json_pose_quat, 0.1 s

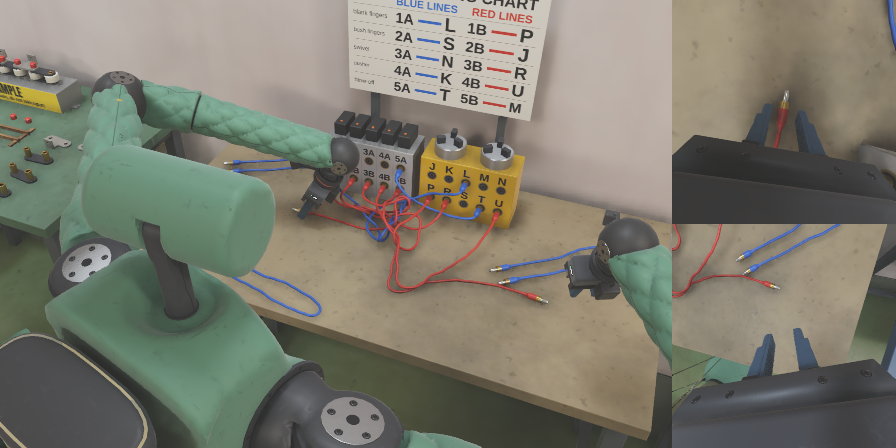R 678 -328 179, 32 27 -91, 64 -76 0, 27. L 704 378 16, -14 46 -88, 95 31 1, 34. Base. Camera -256 -527 1076, 58 49 -65, 62 -78 -3
{"right": {"position": [0.678, -0.328, 0.179], "rotation": [0.075, -0.917, -0.335, -0.204], "gripper": 0.027}, "left": {"position": [0.704, 0.378, 0.016], "rotation": [0.200, -0.568, -0.784, -0.149], "gripper": 0.034}, "base": [0.000, 0.000, 0.000]}

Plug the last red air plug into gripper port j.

{"left": {"position": [0.704, 0.378, 0.015], "rotation": [0.201, -0.565, -0.786, -0.148], "gripper": 0.000}}
